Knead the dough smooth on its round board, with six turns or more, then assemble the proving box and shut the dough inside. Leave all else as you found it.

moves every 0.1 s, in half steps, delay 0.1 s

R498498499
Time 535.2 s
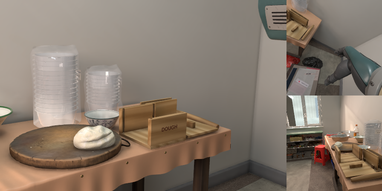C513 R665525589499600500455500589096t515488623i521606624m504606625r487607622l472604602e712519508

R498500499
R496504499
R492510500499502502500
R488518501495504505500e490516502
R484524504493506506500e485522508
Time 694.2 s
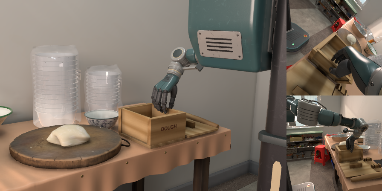C513 R524585588498600500436499424023t515528624i521566626m504566625r488566621l473568610e604521564

R445442474500504500500t500487500i500513500m500513500r500512500l500513500e478488511
R418464466500508500500t500483500i500517500m500517500r500513501l500517500
R404486459500510500500t500482500i500518500m500518500r500515501l500516499
R399496456500510500500t500481500i500518500m500518500r500518500l500513497
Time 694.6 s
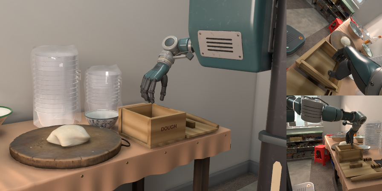C513 R511577582499600500432499426052t515514625i521580626m504581625r488579622l473584610e599520565

R399498456500510500500t500481500i500518500m500518500r500520499l500513495
R399498456500510500500t500482498i500514499m500517500r500519499l500512494
R399500456500510500500i500509499e423510498
R401500456500508500500i500505499r500507500l499507496
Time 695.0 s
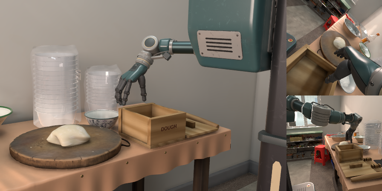C513 R489577573500600499427499432096t515491624i521602625m503603626r488603622l473599605e584524566

R402500458500508502500
R399502456500510502500
R399502456500510500500l499504498
R399502456502510500500
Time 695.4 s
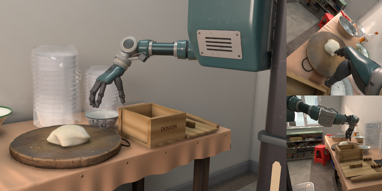C513 R467578564500600499423499437096t515488623i521605625m503606625r488607622l473601604e566526563

R401504456502510501500e413496473
R401504456500510502500
R404504459500510500500
R417502464500508500500
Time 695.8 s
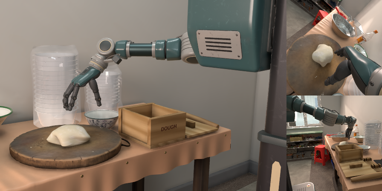C513 R445579554500600499418499443096t515487623i521605625m503606625r488607622l472604602e547526557

R437500470502506501500
R467500483
hold
R502498500500500500500
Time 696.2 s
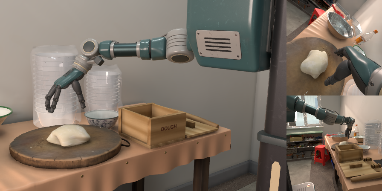C513 R434579549500600500416500446096t515487623i521605625m503606625r488607622l472604602e533524549

hold
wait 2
R501500496
hold
hold
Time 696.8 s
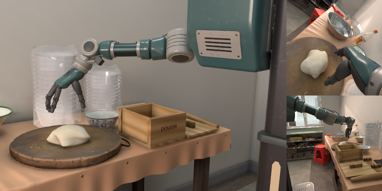C513 R434579549500600500416500446096t515487623i521605625m503606625r488607622l472604602e533524549

Rt500499500i500504499m501501500
Rt501492497i500511495m501506497r500502498l500501499
Rt499485492i500517491m500515491r500508495l499506496
Rt501480487i500519487m500517488r500518488l498513490
Rt500484487i500515487m500517487r500520486l498517486
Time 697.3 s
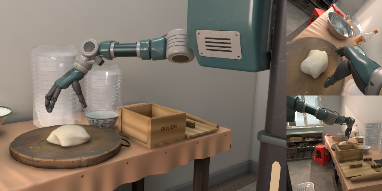C513 R434579549500600500416500446096t515480620i521614620m504612622r488609620l472604602e533524549

Rt500490491i500510490m500511491l498515485
Ri500505495m500507494r500508493
Rt497499498l499506493
Rt499500499l499504496
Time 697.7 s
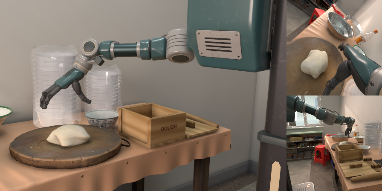C513 R434579549500600500416500446096t515464607i521630607m504630609r488630605l470622588e533524549

R505508486t501500499
R511522469500498500500
R518536453500496500500
R520546444500494500500
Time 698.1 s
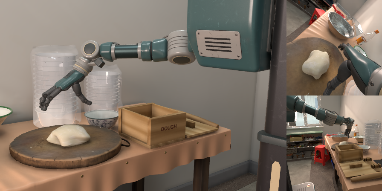C513 R435581547500600500416500445096t515464606i521630607m504630608r488631605l469625584e535526549

R517556451e512528491
R513562466500498500500
R508562482500498500500
R504562491
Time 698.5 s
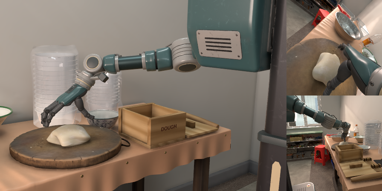C513 R439593537500600499418500443096t515464606i521630607m504630608r488631604l469625584e538532548

R501552496
R501540496t500501501i500498501m500499501r500499501l500500501
R501522498t500506506i500492506m500493506r500493506l502495506
Rt500512510i500487510m500488510r500488510l503491510
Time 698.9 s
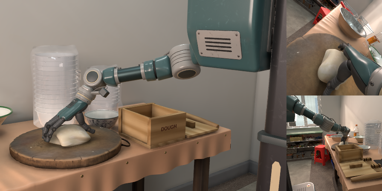C513 R439604536500600499418500442096t515463606i521630607m504630608r488631605l469625583e537537543

R501502498i500489509m500488509r500488510l502489511
Rt500509507i500489508m500487509r500487509l501488510
R502502500t500498499i500489508m500486509r500485509l500489509
Rt500495495i500488507m500486508r500484508l500490507
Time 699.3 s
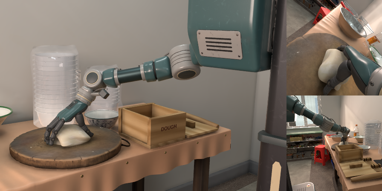C513 R439605536499600499418499442096t515470613i521617618m504621617r487622614l472613596e536537543

R504504501i500487506m500491504r500498500l500490506
R506506501i500486503m500499498l500491505
R509506502i500488502
R507504503t500509506i500496501m499492502r500498501l501500500
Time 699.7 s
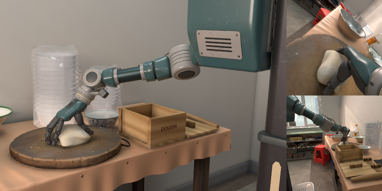C513 R438604535498600499419498442096t515464607i521602625m505616621r487617616l471601604e536537543

R507502503t500521512i499491503m499487504
Rt501532516i499482504m500483505r501495502
Rt501535513i499479504m500483504r501494502l500499501
R504504501t502536507i499478501m500481503r500495502l500495503
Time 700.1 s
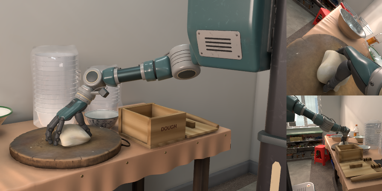C513 R438603536499600499419498442096t515478618i521598626m504610623r487615617l472602603e537537543

Rt501534505i500479500m499483502l500494503
Rt501534503i500479498m499483501r500498501l501493503
Rt500532501i500481498m499485500r500498501l501493503
Rt500530500i500483497m500485499r500498501l501493503
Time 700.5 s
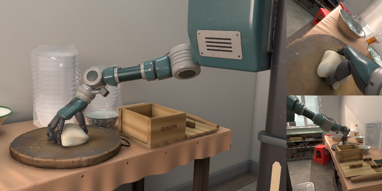C513 R439603536499600499419498442080t517497624i521585627m505598625r488610619l472598606e537537543

Rt500531500i500483497m500485499r500498501l501501500
Rt500540500i500475495m500477498r500498501l501499500
Rt501540498i500475495m499476498r500498501l501497501
R504506499t501539496r500490503
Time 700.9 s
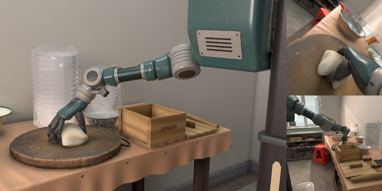C513 R439603536499600499418499442067t517503625i521578625m505591625r488608620l472597606e537537543

Rt501538494i500481495m499484497l500497501
Rt501538494i500482495m499485497l500496502
Rt500537493i500482495m499485497
Ri500482495m500485497l501497501
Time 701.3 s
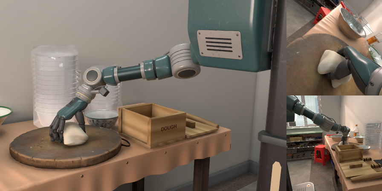C513 R439603537500600500418500442050t518509626i521569624m505580625r488600623l471593608e536536543

Rt500529495i500485497m500487498r500498500l501498501
Rt499522496i500488497r500499500l501500500
Rt499514498i500491499m499490499r500500499
Rt499511499i500492499m499492499l501499500
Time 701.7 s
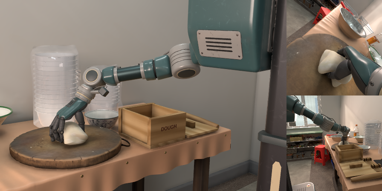C513 R439603536500600500419500442046t517511625i521567624m505576625r488599623l471593608e536537543

R504494499t499511500i500495500m499494500r500498500l501497501
R504478499t499509500i500502500m500499500r500490501l501493502
R509446502t498507500i500510500m500504500r500485500l500492502
R516412506t498508500i500510500m500503499r500485500l501491501e526466541
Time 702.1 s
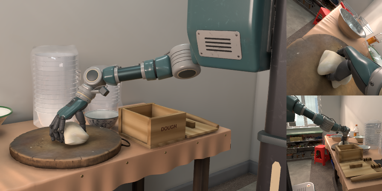C513 R439601536500600499418500442056t517505625i521572626m504578627r488596622l472591609e539536546

R526394512502498501500t497506500i500504500m500498499r500490499l501496500e532456550
R530388513t498513500i500491499m500493498r500499500l502494500e531456546
R539392517500498500500t499528498i500482497m500488497r500498500l502497501e537460543
R549400523t501543493i500476495m500485496r500495500l502496501e545462541
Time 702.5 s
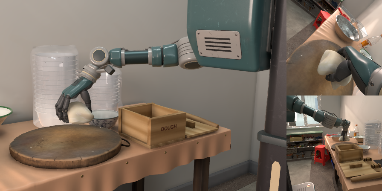C513 R444582539500600500419500441063t517502624i521578625m504582626r488590622l471587609e545529554

R565422532500498500500t501545491i500479495m500486497r500495500e558470538
R581444538500496500500i500481495m500487497l502497501e572478534
R591468544t499528494i500484497m500488498e581488528
R595490547500498498500t498519496i500487498m500490498l502498500e585494521
